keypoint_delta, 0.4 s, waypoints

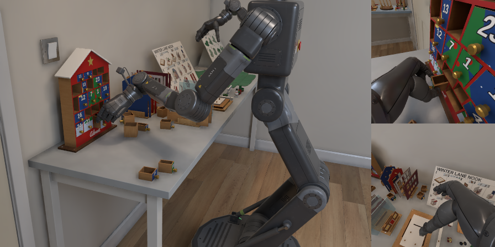R 124 249 1927, -17 87 -47, -94 0 35, 96, tips 15 -12 123, 21 106 124, 4 106 125, -13 107 122, -28 104 102. L -323 500 1348, -58 78 25, 41 1 91, 13, tips 15 -27 124, 15 -65 125, 6 -45 63, -10 -43 56, -22 -42 51. Base. Camera 587, 1 35 94, 100 -3 0

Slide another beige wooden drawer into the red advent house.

R499501501499499500499499500 L496498510494503478506503501t502485497i503514496r500500500l500500500 B500500500
